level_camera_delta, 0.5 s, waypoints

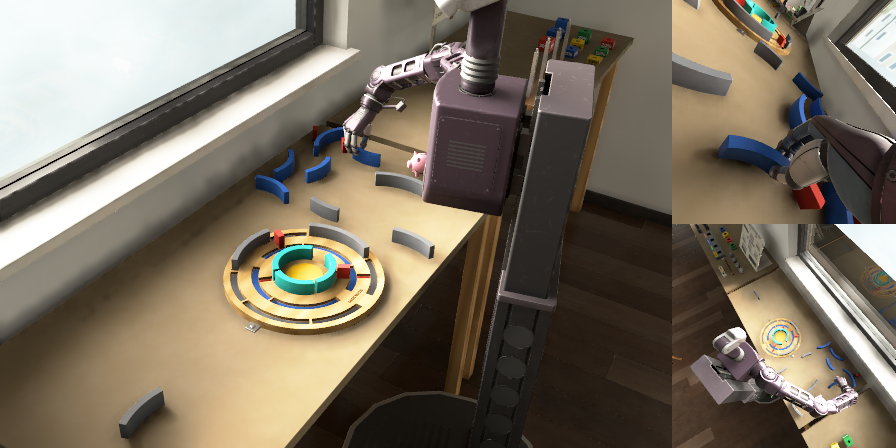R 95 1017 1847, 1 100 0, -76 1 -65, 9, tips 13 29 105, 20 50 105, 5 51 105, -8 33 53, -16 31 49. Base. Camera 1847, 2 56 82, 100 -3 0

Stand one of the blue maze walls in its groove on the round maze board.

R500491500500500501491t501514495i499494498m500493497r500500500l501500500
